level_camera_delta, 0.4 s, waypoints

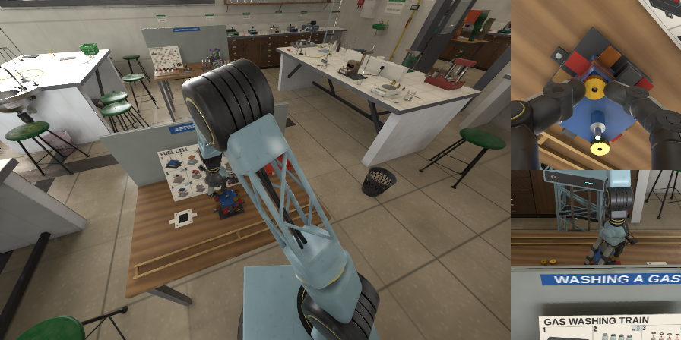R -193 750 549, 0 100 0, 52 0 85, 18, tips 0 -23 175, 30 116 164, 0 18 177, -30 116 164. Camera 1643, 0 73 69, 100 0 0

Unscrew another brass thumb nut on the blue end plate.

R499499500500405500485t500508497i500494505m500487495r500494504
